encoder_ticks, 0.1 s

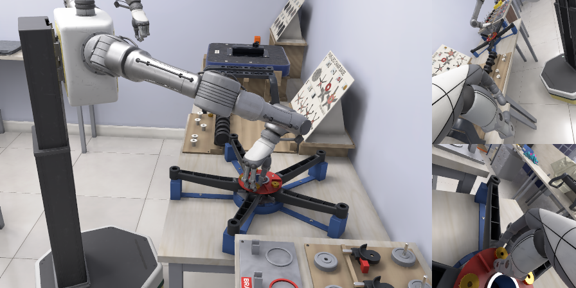R joints 59 73 -82 77 -88 100 -3, 478 -497 874, 0 -1 -100, -95 -32 0, 17, tips 16 33 134, 26 67 136, 7 67 135, -11 45 61. L joints 81 119 -91 103 145 -77 -90, 365 579 1092, 0 0 -100, -17 99 0, 4, tips 17 -36 122, 19 -66 124, 7 -47 80, -11 -43 71. Torso joints 758. Base. Camera -117 -1516 1620, 36 81 -46, 92 -38 4
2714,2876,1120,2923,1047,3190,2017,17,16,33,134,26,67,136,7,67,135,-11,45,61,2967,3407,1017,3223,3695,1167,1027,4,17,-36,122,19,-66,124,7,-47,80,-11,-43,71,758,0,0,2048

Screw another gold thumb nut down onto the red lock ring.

2663,2873,1166,2820,1204,3182,2214,3,17,48,130,25,57,133,7,60,133,-12,47,60,2967,3407,1017,3223,3695,1167,1027,4,17,-36,122,18,-65,124,7,-47,80,-11,-43,71,758,0,0,2048
